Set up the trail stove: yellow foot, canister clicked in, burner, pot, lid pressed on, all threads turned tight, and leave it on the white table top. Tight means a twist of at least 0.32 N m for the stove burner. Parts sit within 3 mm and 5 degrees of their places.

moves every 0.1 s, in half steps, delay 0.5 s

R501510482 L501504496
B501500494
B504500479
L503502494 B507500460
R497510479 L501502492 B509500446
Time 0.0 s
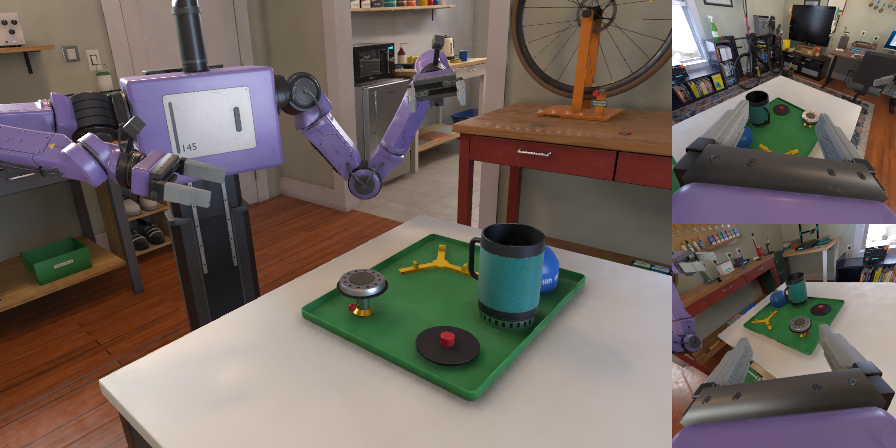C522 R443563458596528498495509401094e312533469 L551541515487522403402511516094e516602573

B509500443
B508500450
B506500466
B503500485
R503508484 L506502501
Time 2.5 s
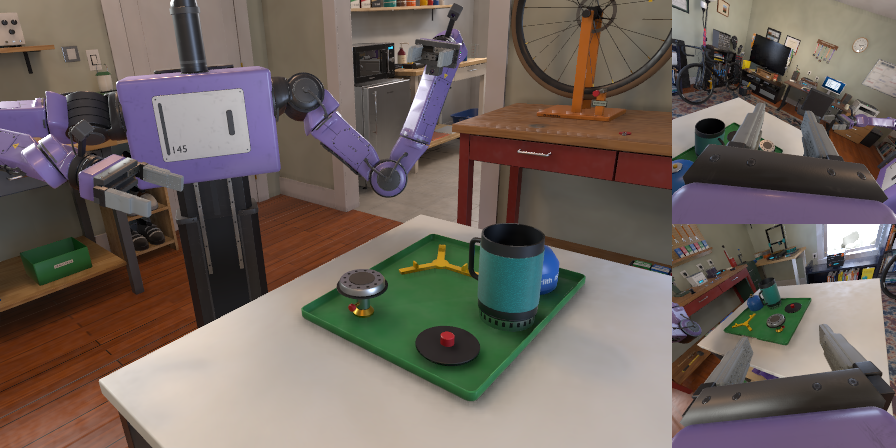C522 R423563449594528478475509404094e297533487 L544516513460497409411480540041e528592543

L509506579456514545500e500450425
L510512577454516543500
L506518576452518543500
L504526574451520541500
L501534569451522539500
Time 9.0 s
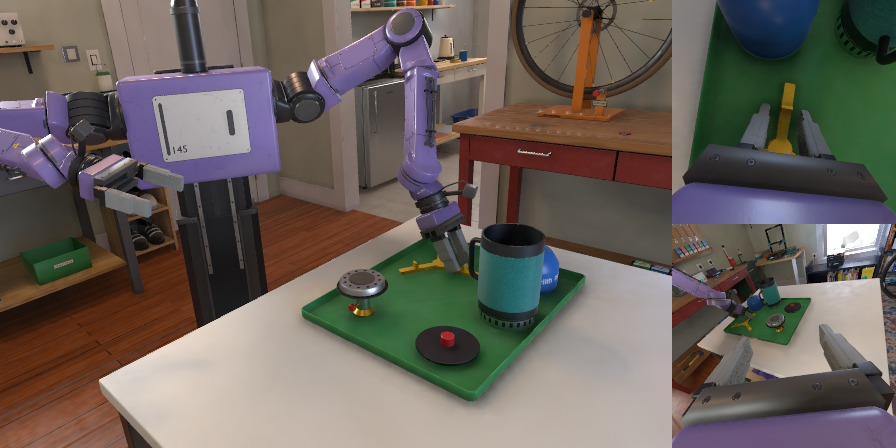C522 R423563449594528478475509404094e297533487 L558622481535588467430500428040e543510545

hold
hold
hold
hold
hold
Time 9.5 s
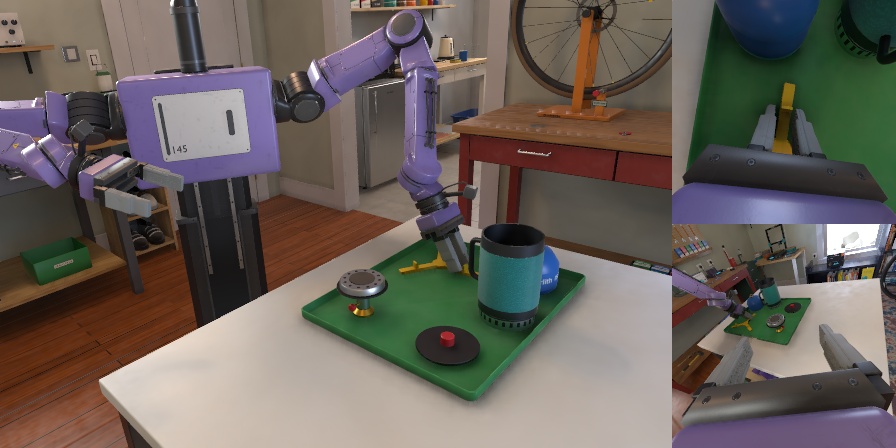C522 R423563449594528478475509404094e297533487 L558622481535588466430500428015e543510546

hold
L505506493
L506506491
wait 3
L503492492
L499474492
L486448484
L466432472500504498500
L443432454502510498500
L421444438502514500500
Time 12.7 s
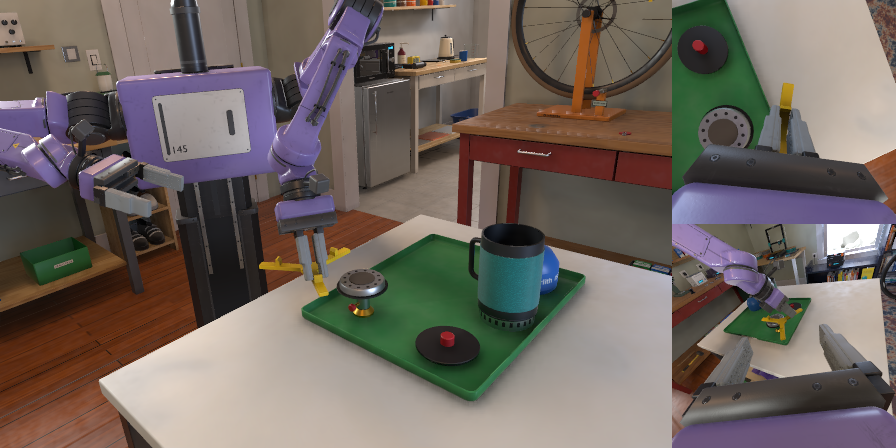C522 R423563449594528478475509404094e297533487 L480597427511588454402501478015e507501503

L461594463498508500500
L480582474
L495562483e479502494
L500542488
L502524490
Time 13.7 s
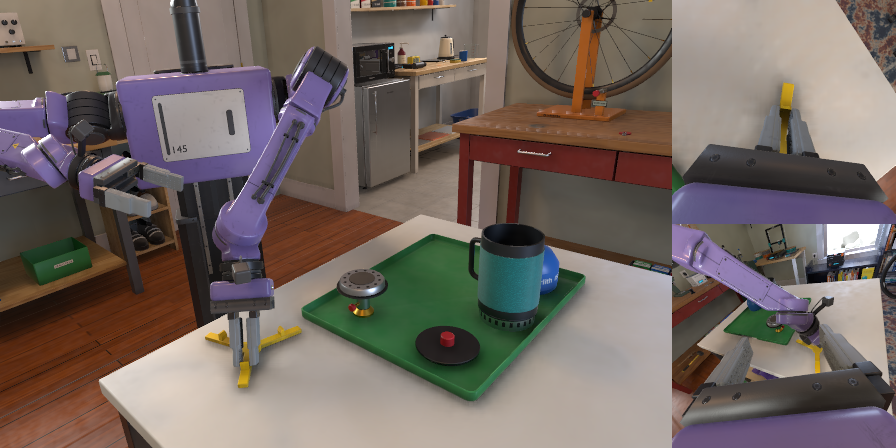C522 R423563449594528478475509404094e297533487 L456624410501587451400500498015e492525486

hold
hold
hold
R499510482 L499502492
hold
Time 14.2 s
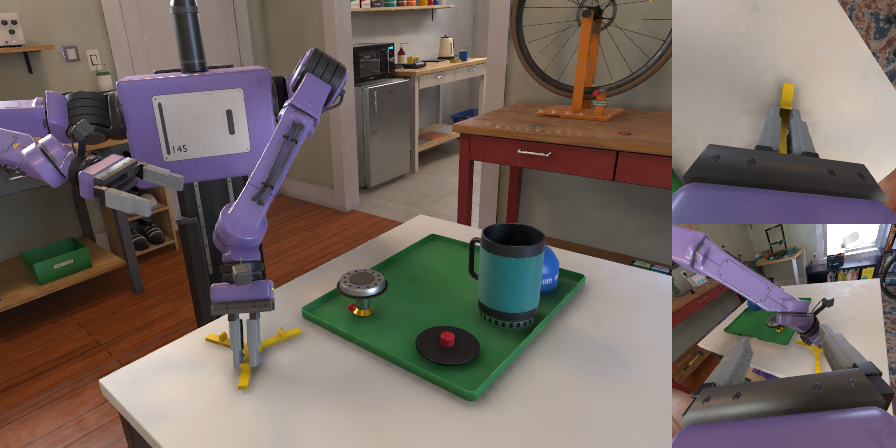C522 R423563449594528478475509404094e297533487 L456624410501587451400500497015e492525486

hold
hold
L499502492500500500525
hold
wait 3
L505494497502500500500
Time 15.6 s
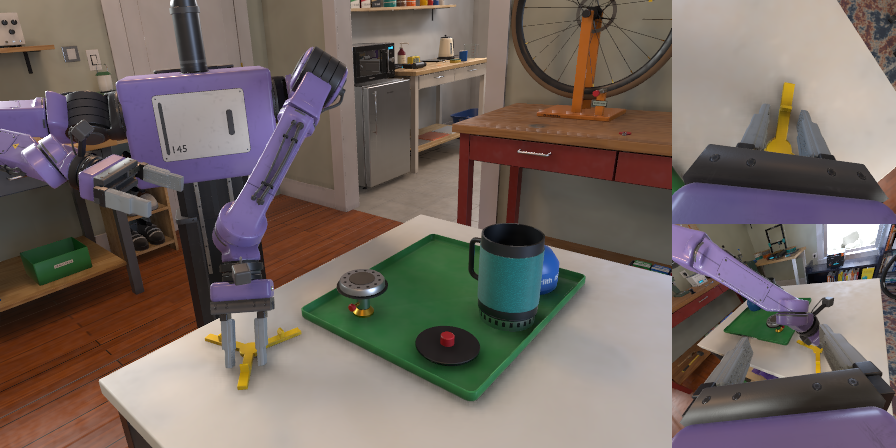C522 R423563449594528478475509404094e297533487 L456623410502587452400500497040e492525486

L613446541502478500500e562414581
L615448541500476500500e556418588
L615450541500476500500e554424592
L615450541500476500500
L617450542502476500500
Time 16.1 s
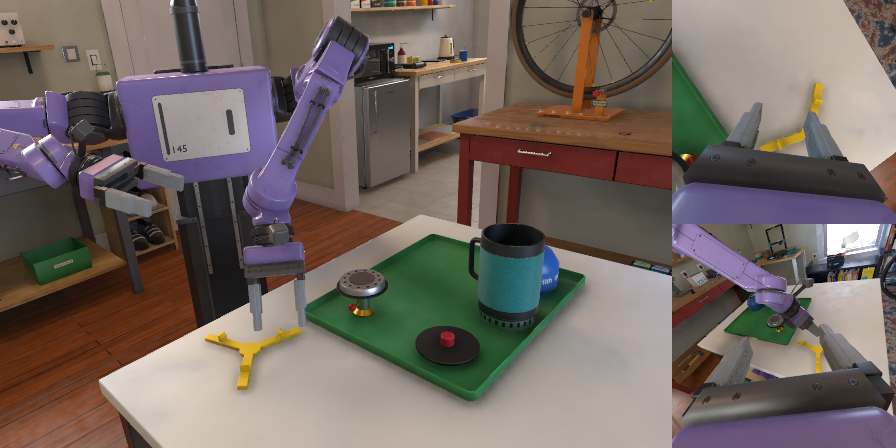C522 R423563449594528478475509404094e297533487 L475608419505587451401500490060e506510497

L617454542502476498500
L617456542500476498500
L619458542500476498500
L620458544500476498500e536464611
L620460544500476500500e532470611
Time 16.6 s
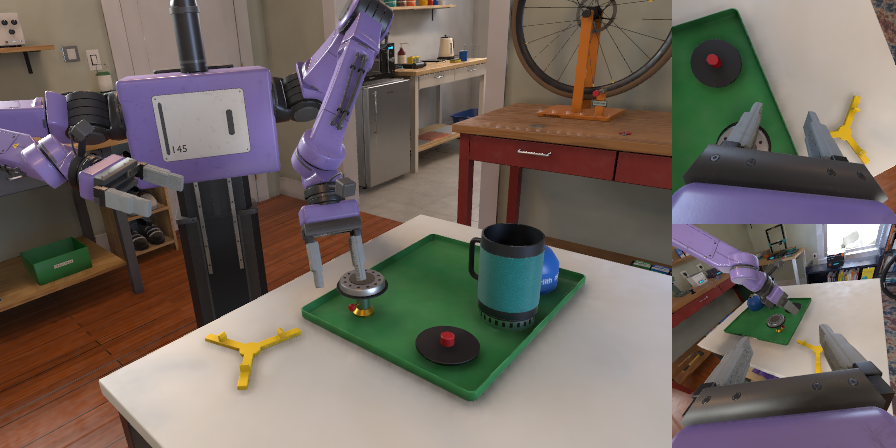C522 R423563449594528478475509404094e297533487 L498597429513587452403500474060e516501509

L620462544500476500500
L623466542500476498500
L625468543500476498500
L625472543500476498500
L624478545502476498500
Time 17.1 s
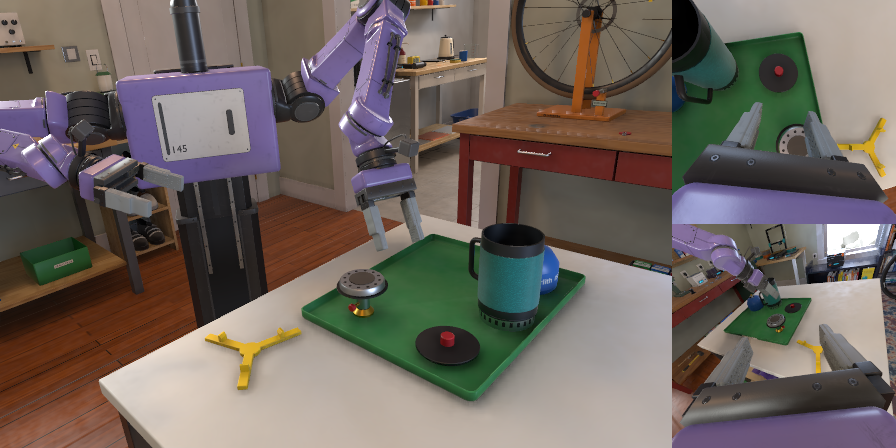C522 R423563449594528478475509404094e297533487 L527585441522586455411500455060e528495530

L626486545502476498500e509494583
L628494545500476498500
L627508543500476498500
L623526542500476498500
L608554536500480498500
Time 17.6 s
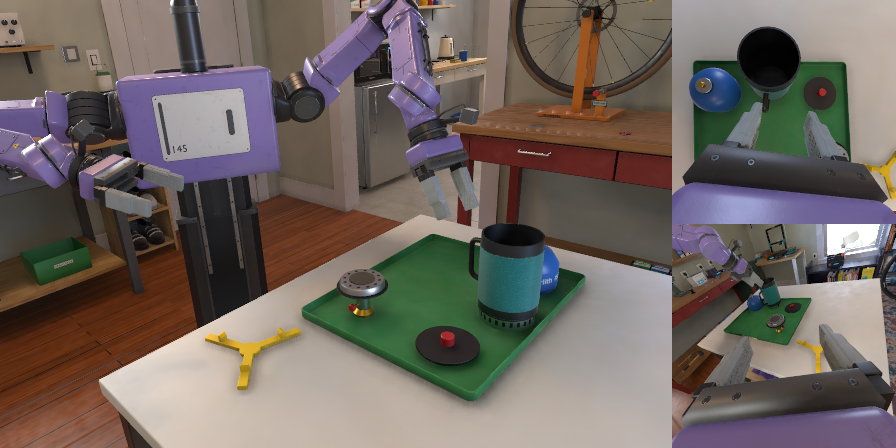C522 R423563449594528478475509404094e297533487 L554578452530586459420500440060e534496544

L587578526500486498500
L555580513500492498500
L530566503e503504517
L513540496e495488519
Le492482525
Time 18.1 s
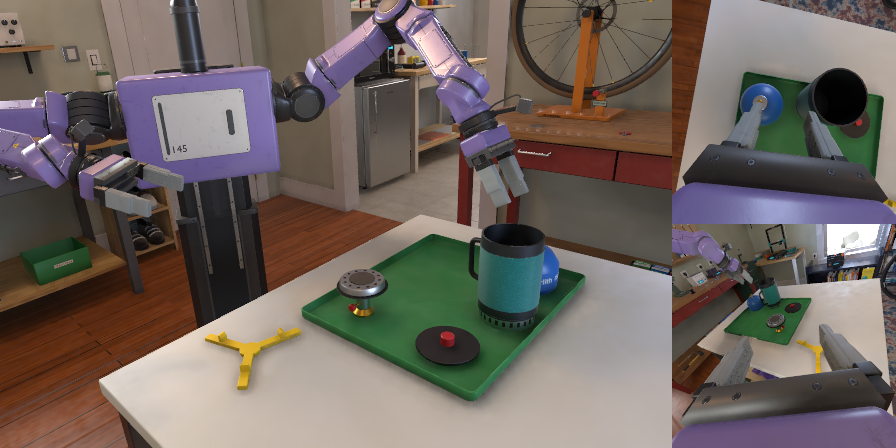C522 R423563449594528478475509404094e297533487 L581581464537586465432500427060e539502551

hold
hold
hold
L508514489
L510524486
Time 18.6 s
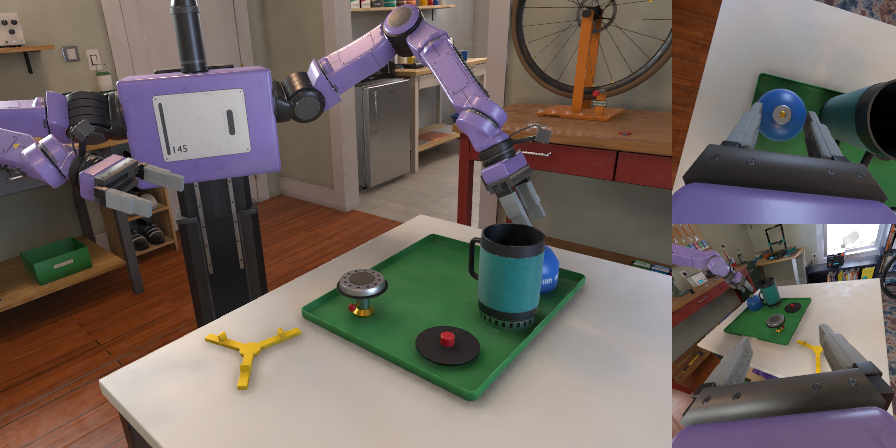C522 R423563449594528478475509404094e297533487 L588593467539586467435500424060e542507548

L513538484
L517544483
L515540484
L514530486500500498500
L510516489
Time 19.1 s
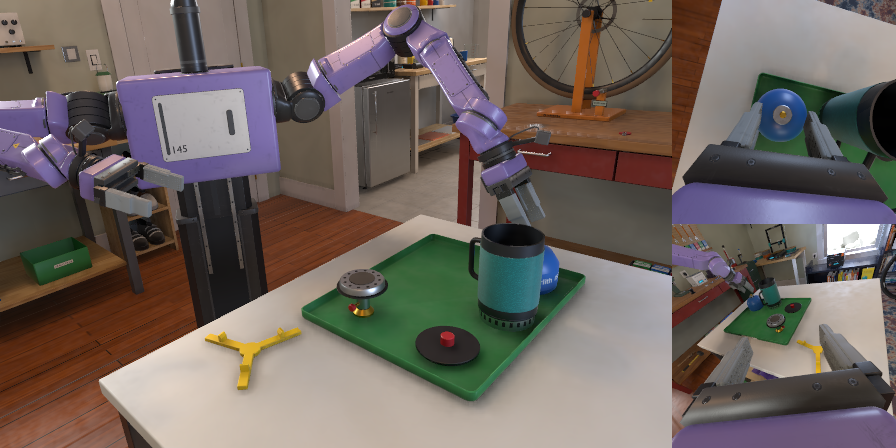C522 R423563449594528478475509404094e297533487 L588595466539586466435500424060e542508547

L507510493
hold
hold
hold
L506502491502500500460
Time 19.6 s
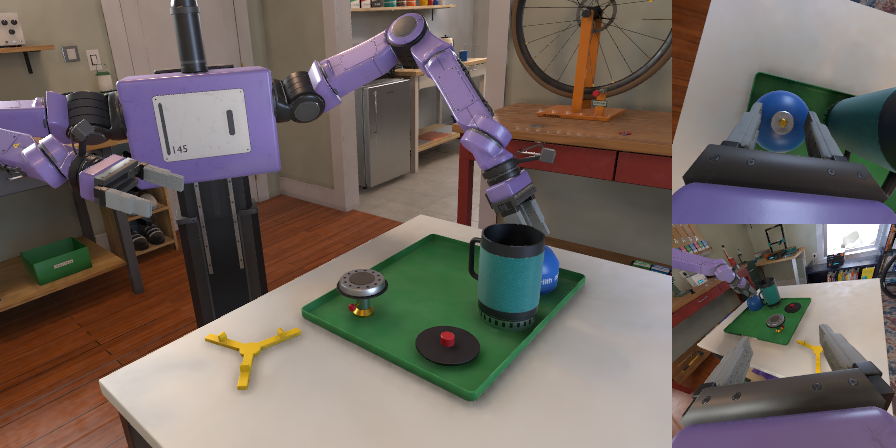C522 R423563449594528478475509404094e297533487 L590602465539586467435500424060e544512543

L506502491502500500460
L505502493500500500460
L507506495500500498468
L507504493
hold
hold
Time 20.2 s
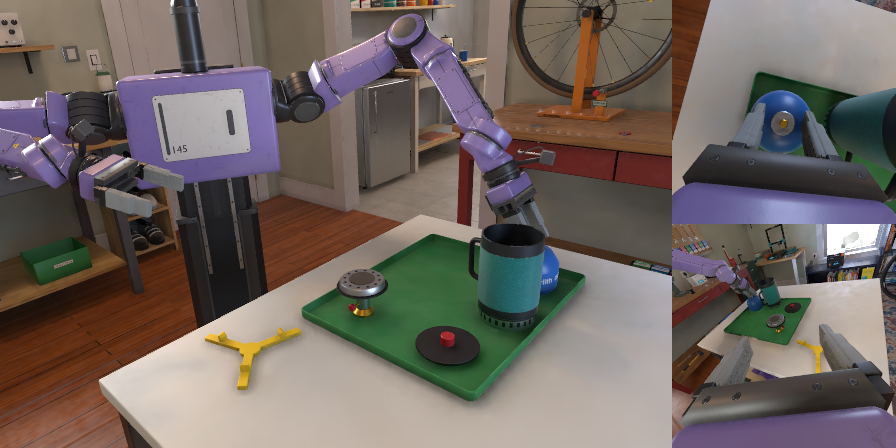C522 R423563449594528478475509404094e297533487 L590602464539586467435501424032e544512543

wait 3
Le508500550
Le518520566
L508506491e523536573
L507512493502500500500e522546575
L509514495e523558573
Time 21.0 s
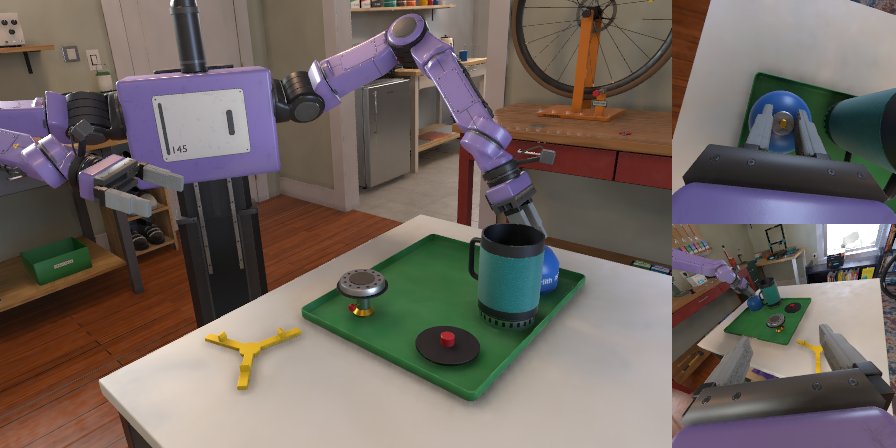C522 R423563449594528478475509404094e297533487 L590602465539585466435500424032e544513543

L509510493e519560572
L510506489e515564569
L510508489e514570565
L509508493e512570565
L509508497e508562564
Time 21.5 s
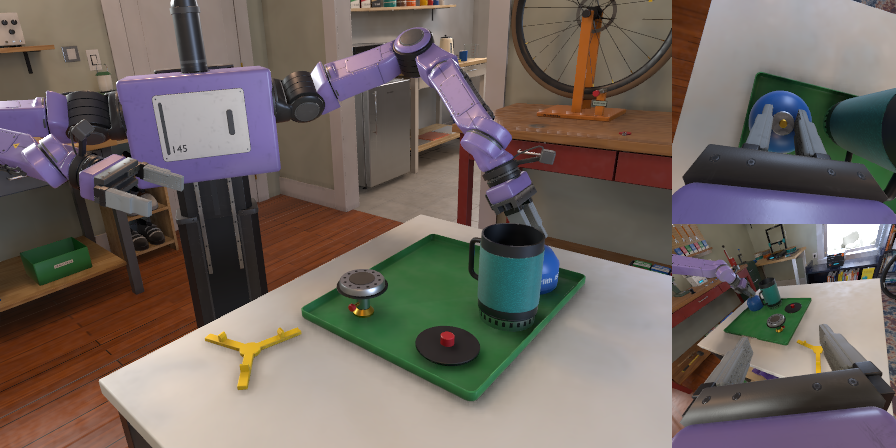C522 R423563449594528478475509404094e297533487 L590602465540586467435500424032e548522551

Le506558562
L509508497
L509498497e505546558
L509482495
L505450493
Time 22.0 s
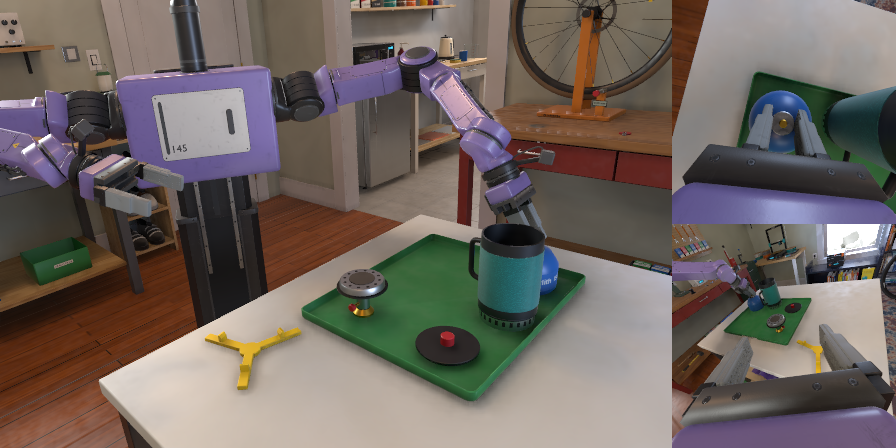C522 R423563449594528478475509404094e297533487 L589602464539586467435500424032e550531555

L501416492500502500500
L495390491500506500500
L491378490500510500500
L488374486500514500500
L484374485500518500500
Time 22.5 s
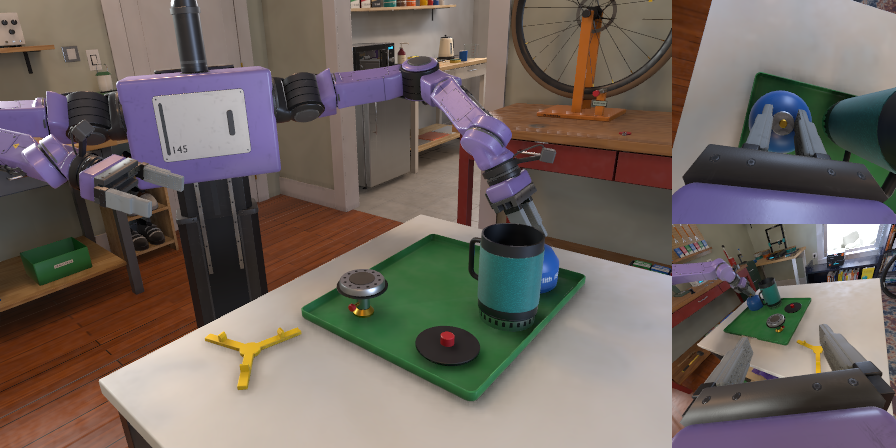C522 R424563449594528478475509404094e297533487 L590599465540586467435501424032e551535557

L479372482498522500500
L470374483498522500500
L459376479500522500500
L449382475500522500500
L432394471500522500500e497484506
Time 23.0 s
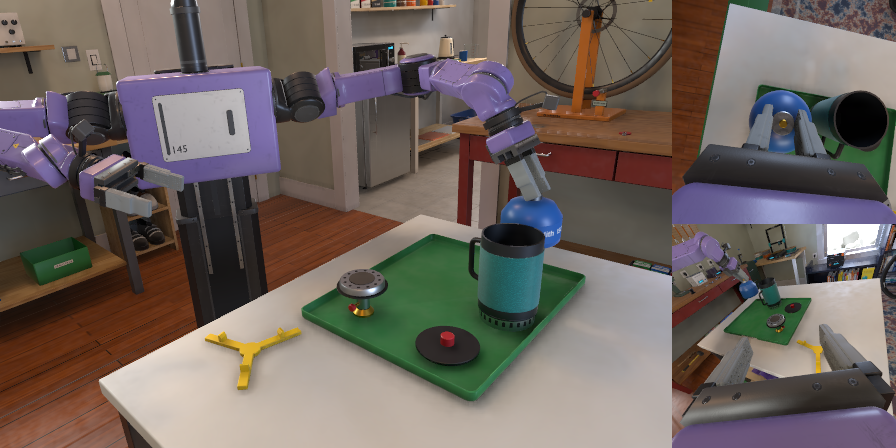C522 R424563449594528478475509404094e297533487 L588572464537586465429501429032e550532559

L414412466500522500500e497486506
L399436461500522500500e495482505
L387458457500522500500
L380482456500522500500
L378502456500522500500
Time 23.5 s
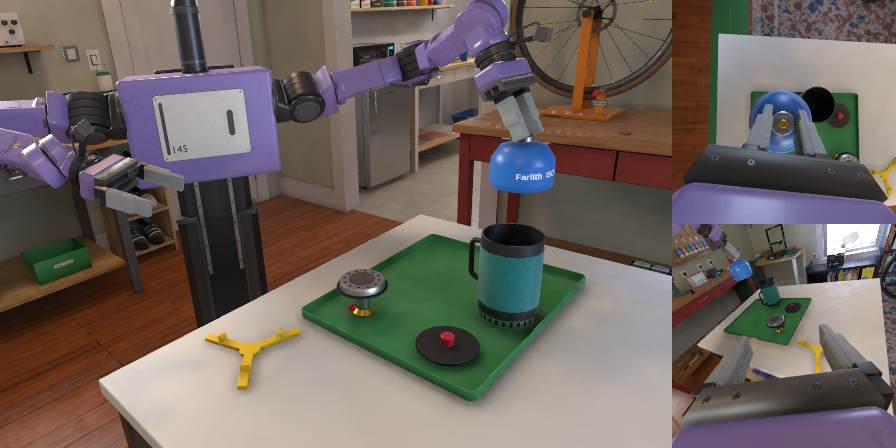C522 R424563449594528478475509404094e297533487 L577545460530586458418501442032e549524556

L377520458500522500500
L379532458500522500500
L381540458500522500500
L383546460500520502500
L385552461500522502500
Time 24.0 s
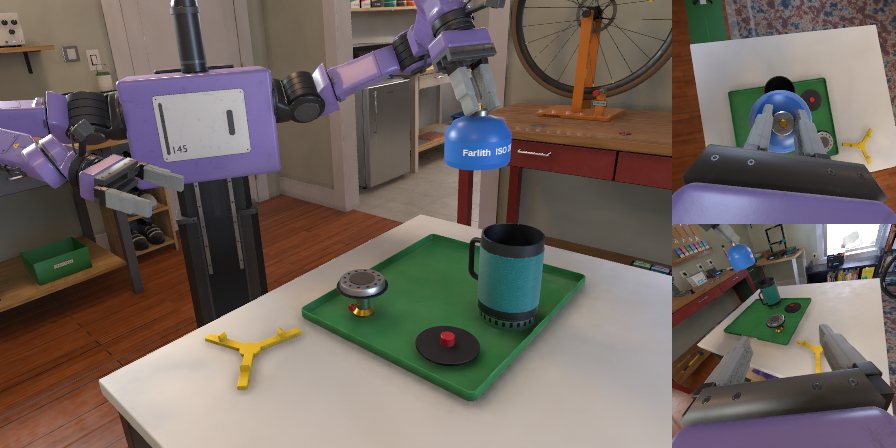C522 R423563449594528478475509404094e297533487 L552536451523586454410501457032e547517550

L385554461500522500500
L387560461502522500500
L389562461502522500500
L391564462500522502500
L393566462500522500500
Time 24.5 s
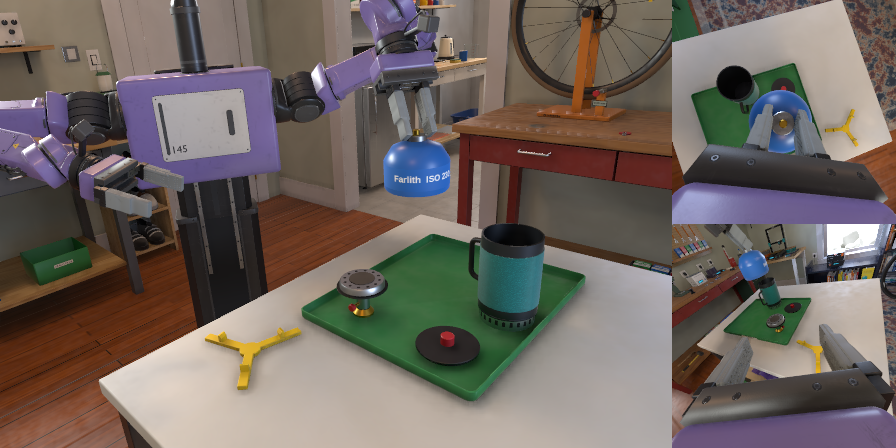C522 R423563449594528478475509404094e297533487 L525545442514586450404500473032e545515542

L392568464500522500500
L392570464500522500500
L394570464500520502500
L396572465500520502500
L398574465500520502500
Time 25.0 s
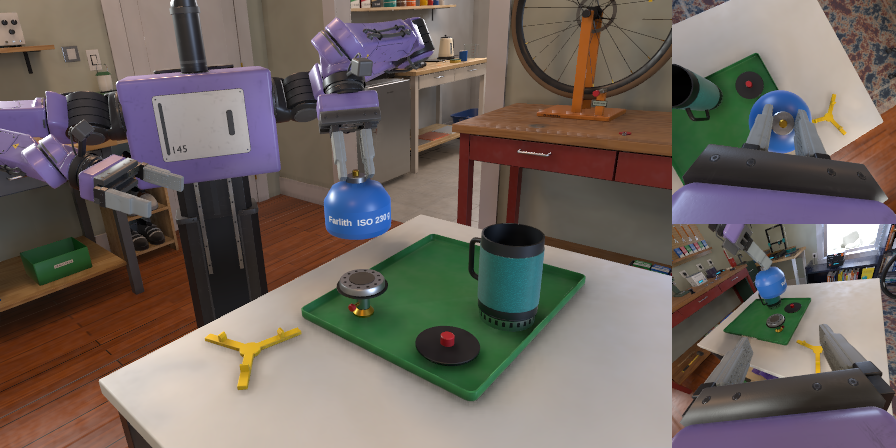C522 R423563449594528478475509404094e297533487 L499559434506586449401500490032e540514529

L398578465500520500500
L402580466500516500500
L408582467500512500500
L425574474
L448562481
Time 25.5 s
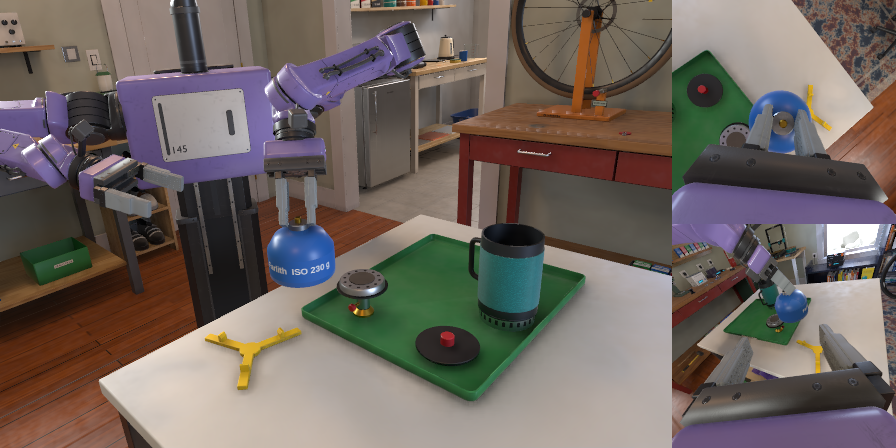C522 R423563449594528478475509404094e297533487 L475575426497586449400500506032e531517513

L474542488
hold
hold
hold
hold
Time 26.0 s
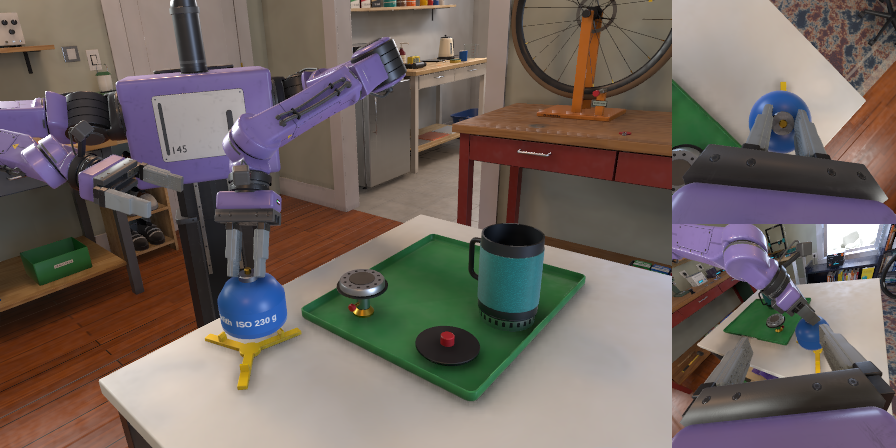C522 R423563449594528478475509404094e297533487 L456592420493586449401501515032e520523499

hold
L501502496500502500500
hold
L500506498
L498512498
L498520498
L498524498
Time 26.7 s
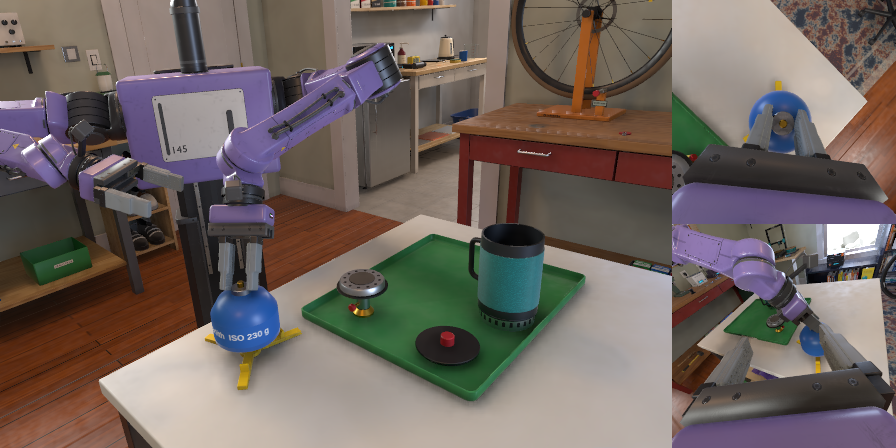C522 R423563449594528478475509404094e297533487 L455594420493586449401500515032e519525498

L500522498
L500518498
L498514498
L499514496
L501516496
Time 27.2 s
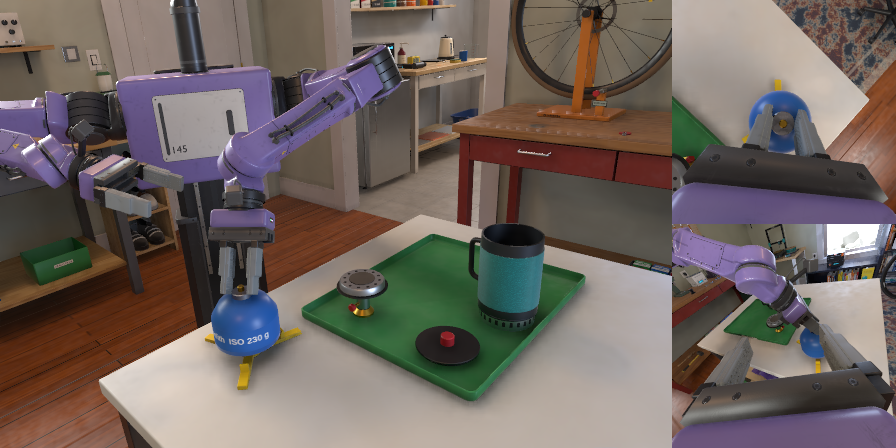C522 R423563449594528478475509404094e297533487 L455598420492586449401500515032e519526497

L503518494
L503522496
L503528496
L505534497
L505538495
